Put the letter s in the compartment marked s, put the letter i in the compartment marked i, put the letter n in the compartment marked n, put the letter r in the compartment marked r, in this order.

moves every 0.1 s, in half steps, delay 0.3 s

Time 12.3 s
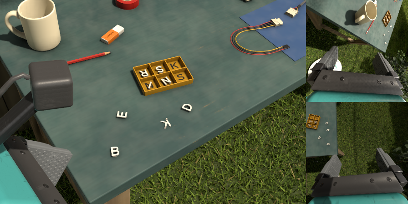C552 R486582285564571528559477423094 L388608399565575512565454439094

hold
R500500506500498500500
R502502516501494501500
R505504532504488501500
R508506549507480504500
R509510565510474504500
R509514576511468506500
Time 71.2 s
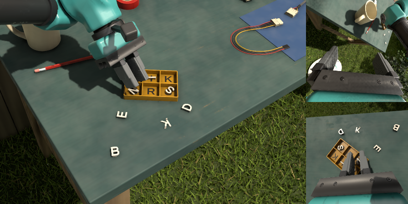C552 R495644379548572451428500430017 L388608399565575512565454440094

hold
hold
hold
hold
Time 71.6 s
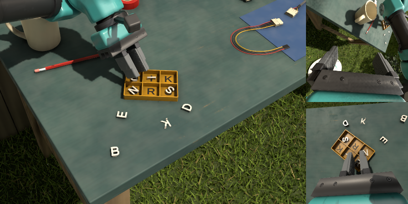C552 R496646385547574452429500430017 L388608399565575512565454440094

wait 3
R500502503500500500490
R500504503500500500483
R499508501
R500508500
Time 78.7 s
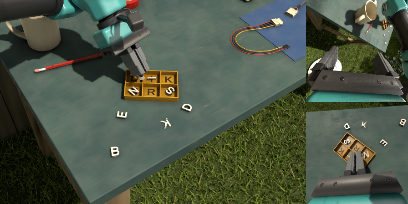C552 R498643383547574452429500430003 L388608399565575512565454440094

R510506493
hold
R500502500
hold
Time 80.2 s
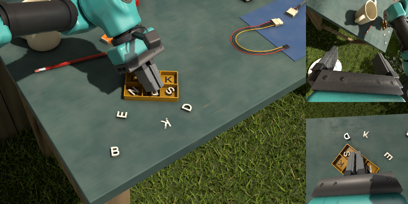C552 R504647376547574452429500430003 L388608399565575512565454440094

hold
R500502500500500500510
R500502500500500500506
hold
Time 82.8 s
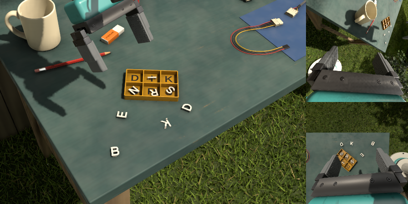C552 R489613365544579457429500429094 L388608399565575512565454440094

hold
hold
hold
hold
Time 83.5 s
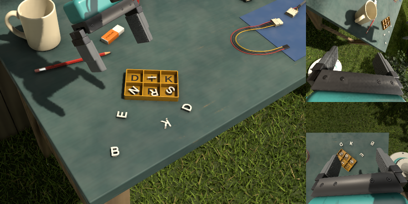C552 R489613365543579456429500429094 L388608399565575512565454440094

done
